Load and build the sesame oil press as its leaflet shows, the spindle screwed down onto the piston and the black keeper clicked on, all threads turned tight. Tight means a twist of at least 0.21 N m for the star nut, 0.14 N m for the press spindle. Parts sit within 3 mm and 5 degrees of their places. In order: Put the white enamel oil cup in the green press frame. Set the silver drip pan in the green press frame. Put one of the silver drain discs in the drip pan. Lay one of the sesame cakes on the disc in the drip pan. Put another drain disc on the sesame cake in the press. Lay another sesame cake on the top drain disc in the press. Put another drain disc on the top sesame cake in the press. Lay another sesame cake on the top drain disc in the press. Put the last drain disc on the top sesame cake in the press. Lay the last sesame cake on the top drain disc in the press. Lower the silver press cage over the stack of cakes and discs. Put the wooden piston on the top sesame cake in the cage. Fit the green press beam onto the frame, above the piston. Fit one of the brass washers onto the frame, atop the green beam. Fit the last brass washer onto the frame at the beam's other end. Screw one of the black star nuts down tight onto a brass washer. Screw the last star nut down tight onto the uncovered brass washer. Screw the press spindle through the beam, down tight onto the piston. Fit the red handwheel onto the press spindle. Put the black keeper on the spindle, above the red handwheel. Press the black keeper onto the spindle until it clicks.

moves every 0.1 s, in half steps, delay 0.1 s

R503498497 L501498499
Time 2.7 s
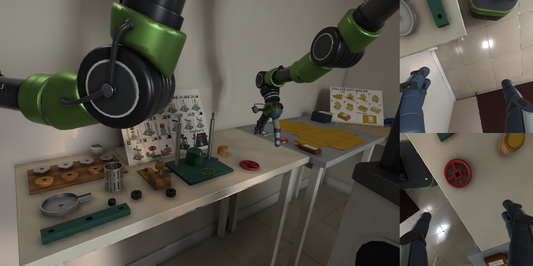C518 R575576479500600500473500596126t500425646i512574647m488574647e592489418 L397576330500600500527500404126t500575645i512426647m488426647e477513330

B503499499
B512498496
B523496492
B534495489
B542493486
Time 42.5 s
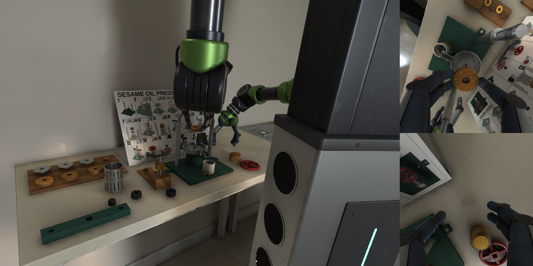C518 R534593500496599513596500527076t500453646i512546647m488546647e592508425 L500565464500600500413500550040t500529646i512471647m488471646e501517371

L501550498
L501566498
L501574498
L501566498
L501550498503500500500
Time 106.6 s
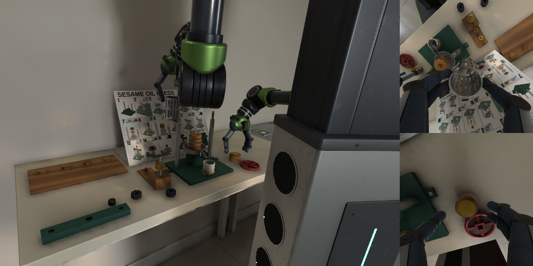C518 R545593482500600500592500539076t500453646i512546647m488546647e599513414 L479540462500600500400500510050t500534645i512466647m488467647e501516380

L606536507500542500500
L587546499501532498500
L561544496501520498500
L532532496
hold
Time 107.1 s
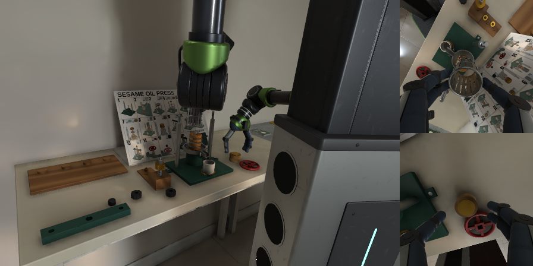C518 R546593482500600500592500539076t500453646i512546647m488546647e599513414 L499547465499600500407499537050t500534645i512466647m488467647e502517377

hold
L501498498
hold
hold
L501512498501500498500
L500528497500500497500
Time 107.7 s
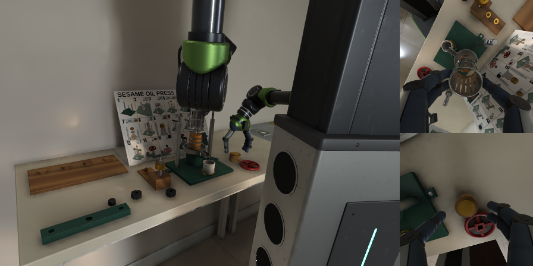C518 R546593482500600500592500539076t500453646i512546647m488546647e599513414 L500549465500600500408500538050t500534645i512466647m488467647e502517376

L500536497
L500534497
L501536498
L501544498
L501558498
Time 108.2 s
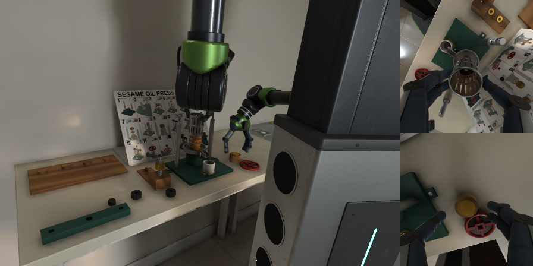C518 R546593482500600500592500539076t500453646i512546647m488546647e599513414 L500556465501600500408501538050t500534645i512466647m488467647e502517374

L501564498
L500560497
L500548497
L500530497
hold
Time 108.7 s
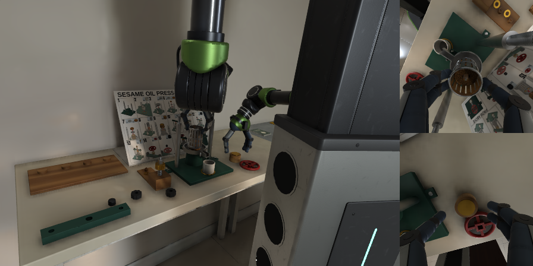C518 R546593482500600500592500539076t500453646i512546647m488546647e599513414 L500569465501600500408501538050t500534645i512466647m488467647e502517373

hold
hold
hold
R497512500t500508500i500492500m500492500 L501498498t500495499i500505499m500505499
R497524503t500511500i500489500m500489500 L501500498t500501500i500501500m500501500
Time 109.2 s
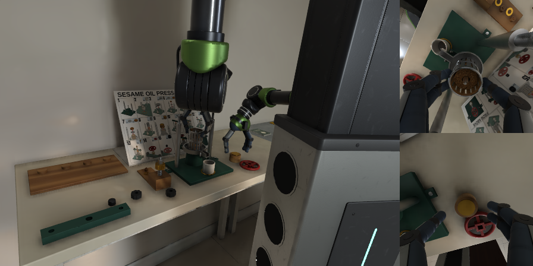C518 R546593482500600500592500539076t500453646i512546647m488546647e599513414 L500571465501600500408501538050t500534645i512466647m488467647e502517373

R497532503t500511500i500489500m500489500 Lt500502500i500498500m500498500
R500530500t500512500i500488500m500488500 L501496498t500502500i500497500m500497500
R500520497t500502499i500498499m500498499 L501478498t500503500i500496500m500496500
Rt500507499i500495499m500495499 L498458499t500505500i500495500m500495500
Rt500501500i500499500m500499500 L484442500500496500500
